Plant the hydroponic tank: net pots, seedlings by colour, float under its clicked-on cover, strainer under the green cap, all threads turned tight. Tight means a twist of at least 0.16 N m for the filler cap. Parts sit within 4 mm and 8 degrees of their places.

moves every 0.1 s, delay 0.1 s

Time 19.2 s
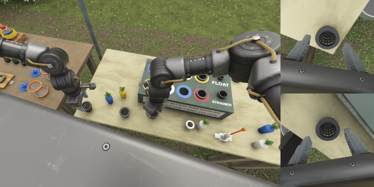C561 R519662313500600500572500569069e572565310 L427661323500600500500500400069e375559325

hold
hold
R501509500500500500497 L501510500500500500497
R501518501 L502519499
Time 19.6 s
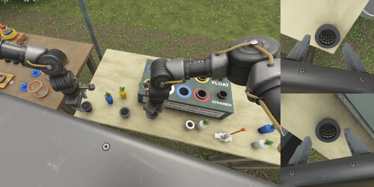C561 R519662313500600500572500569069e573566310 L427662323500600500500500400069e376560325

R500519500 L501519499
R500512500 L500512500500500500497
R500506500500500500497 L500506500
hold
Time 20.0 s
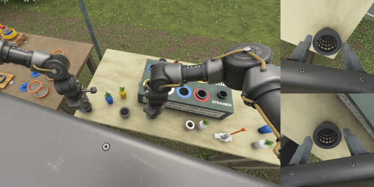C561 R519669313500600500572500569063e572571309 L427669323500600500500500400062e377563326

R500500499
R500500499500500500497 L500499500500500499497
R500500500
R500500500500500500497 L500500500500500500497
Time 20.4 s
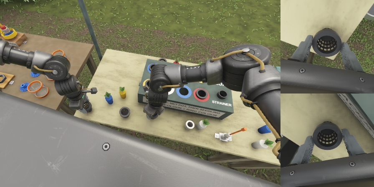C561 R519669313500600500572500569060e572571309 L427669323500600500500500400059e377563325

hold
R501500500500500500497 L500500500500500500497
hold
R500498500 L500498500
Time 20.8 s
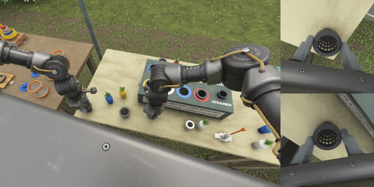C561 R519669313500600500572500569057e572571309 L427669323500600500500500400057e377563325

R500490500 L501485500
R502481499 L504470501
R510473497 L514458502500501500500
R518469496e520474503 L525454503
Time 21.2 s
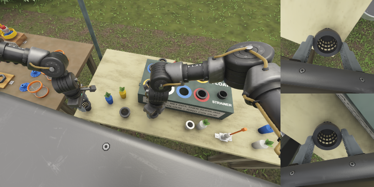C561 R521662312500600500572500569057e575566310 L430658324501600500499500400057e377558326

R526470495 L537457506500502501500e535476532
R530473495 L544464508
R533476496 L550471509
R534479497500500500500 L552476509499501500500
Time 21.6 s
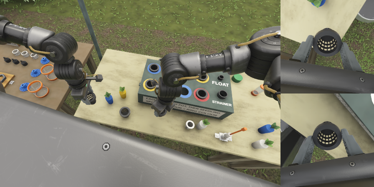C561 R530651311500600500572500569057e587556309 L444644326500600501498501400057e393549339

R535480499e534477492 L554481509499502500500
R536481500e531469492 L555484509500502500500e563479523
R537482502e532471488 L556487510e562474519
R538483504e534478485 L557488511e560479513
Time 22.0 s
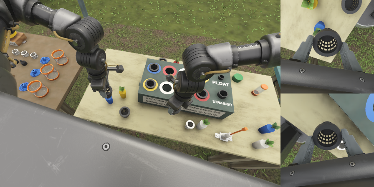C561 R545642310500600500572499569057e601544305 L467635330500600500496500400057e419539349

R538485505e534484483 L557491510500501500500e555489509
R538487508e532486482 L557493510500502500500e554494505
R537488511 L557495510e552497502
R537490513 L557497510500501499500e550499499
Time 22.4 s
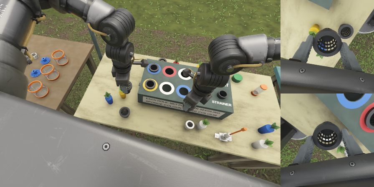C561 R563636314500600500572500569057e614539298 L494632335499600500494500400057e443537352

R537492515 L556498510500501499500
R536494516 L557500510
R531496516 L557503510501502500500
R525498515 L556505510
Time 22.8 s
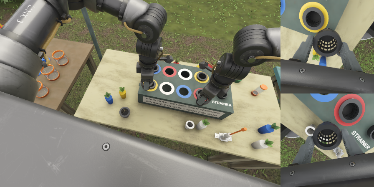C561 R576634319500600500572500569057e623536291 L515632339500600499493499400057e464538349

R519500512 L549506509
R513501508 L539508507500501499500
R506500504 L526510505e525506490
L515511503
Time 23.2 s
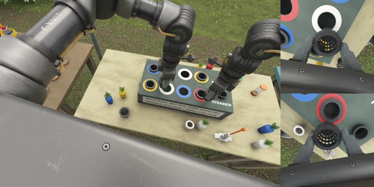C561 R584634324500600500572500569057e625536290 L535636342500600499491499400057e480541344

L507507502
hold
hold
hold
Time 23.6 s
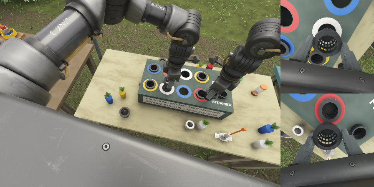C561 R584633324500600500572500569057e625536290 L537638343500600500490500400057e482542343

L499517500
L499532500
L499535500
L500525501
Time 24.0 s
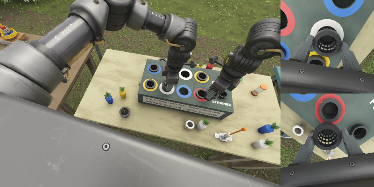C561 R584633324500600500572500569057e625536290 L537648343500600500490500400057e483550342

L499514500
L500506499501500500512
hold
hold
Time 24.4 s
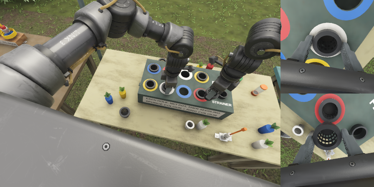C561 R584633324500600500572500569057e625536290 L537652343500600500491500400069e484553342

hold
R499500501 L499497500
R493500503 L499487500
R487500506 L496477498
